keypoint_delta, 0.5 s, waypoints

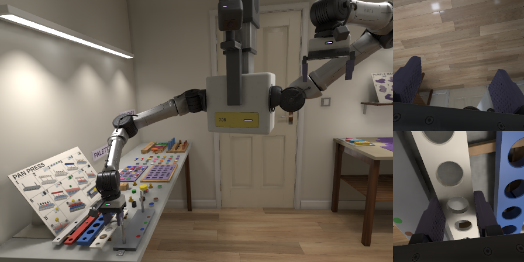R -359 508 797, 0 100 0, -100 0 9, 41. L 366 -14 631, 0 100 0, -90 0 44, 94. Base. Camera 1333, -1 19 98, 100 5 0

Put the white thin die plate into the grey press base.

R571384526490499501509499499 L500500500 B500500500
